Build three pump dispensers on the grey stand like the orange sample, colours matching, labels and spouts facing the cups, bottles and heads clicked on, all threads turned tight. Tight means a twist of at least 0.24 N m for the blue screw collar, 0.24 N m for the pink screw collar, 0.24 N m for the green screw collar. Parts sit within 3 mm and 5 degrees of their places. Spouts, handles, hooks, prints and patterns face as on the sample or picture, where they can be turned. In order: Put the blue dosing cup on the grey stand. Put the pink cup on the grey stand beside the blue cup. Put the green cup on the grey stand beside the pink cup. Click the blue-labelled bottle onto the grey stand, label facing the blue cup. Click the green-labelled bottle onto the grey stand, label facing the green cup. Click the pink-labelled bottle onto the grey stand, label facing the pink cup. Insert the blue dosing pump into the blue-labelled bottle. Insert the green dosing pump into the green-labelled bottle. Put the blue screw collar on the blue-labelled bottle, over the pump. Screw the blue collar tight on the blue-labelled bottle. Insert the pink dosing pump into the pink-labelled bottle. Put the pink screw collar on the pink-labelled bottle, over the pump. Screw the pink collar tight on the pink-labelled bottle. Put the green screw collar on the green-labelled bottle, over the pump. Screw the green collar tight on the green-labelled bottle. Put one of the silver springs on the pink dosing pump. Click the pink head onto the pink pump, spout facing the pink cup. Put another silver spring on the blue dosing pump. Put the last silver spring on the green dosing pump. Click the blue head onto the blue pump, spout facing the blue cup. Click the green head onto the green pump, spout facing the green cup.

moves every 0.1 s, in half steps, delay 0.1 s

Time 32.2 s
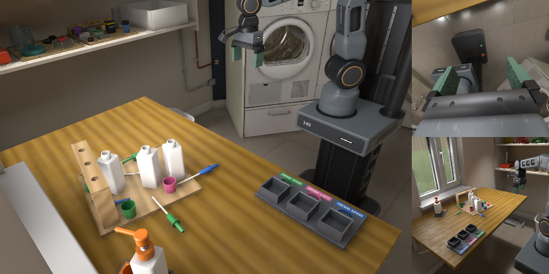C533 R531594507501600500437501577094e614532516

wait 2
R500502500e498492500
Re496482500
Re496474500
Re494470500
Re492464500
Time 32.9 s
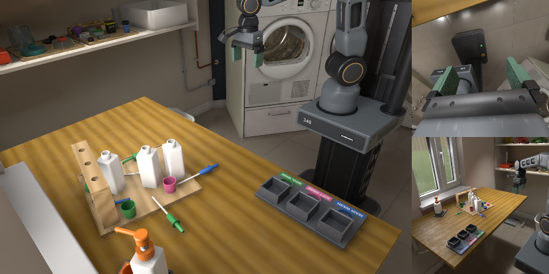C533 R531594507501600500437501577094e613529516

Re492460500
Re490460499
Re490462499
Re490464499
Re490468499
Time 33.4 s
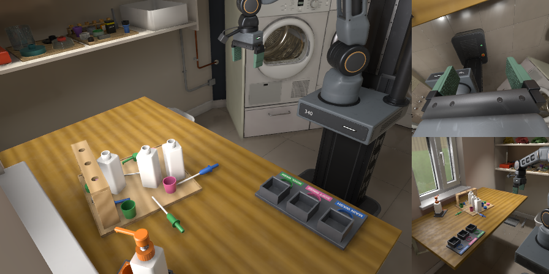C533 R531594507501600500437501578094e611519516

R500498500e492474500
Re494480500
hold
hold
hold
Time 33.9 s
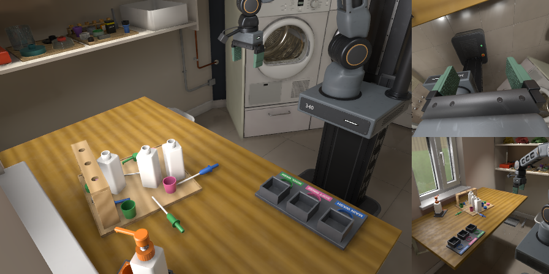C533 R531594507501600500437501578094e609513515

hold
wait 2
B500500496
B500500489
B500500480
B500500471
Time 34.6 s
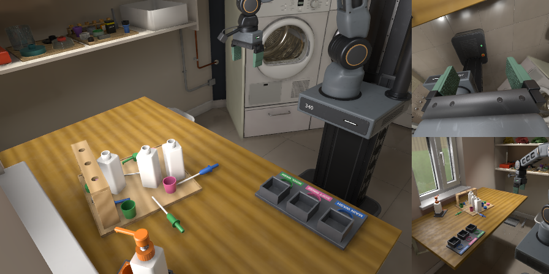C533 R531594509501600500438501579094e609513516

B500500462
R500500502 B500500454
B500500448
B500500441
B500500435
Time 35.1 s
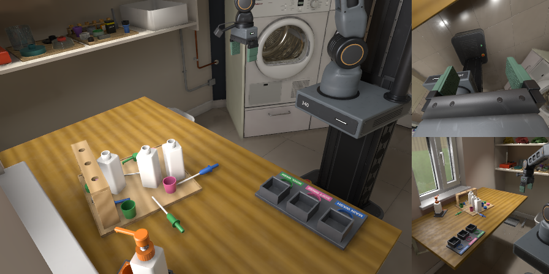C533 R529594525501600499451501587094e607513520

B500500429
B500500425
B500500420
B500500417
R500500502 B500500415
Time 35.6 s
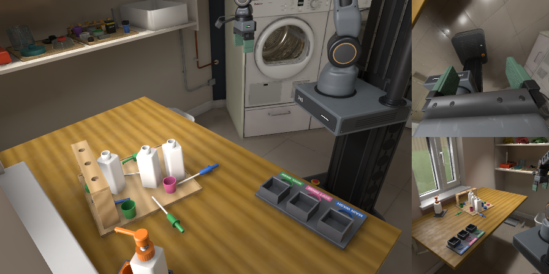C533 R533594554501600499476501597094e607513527

B500500413
B500500412
B500500412
B500500414
B500500416
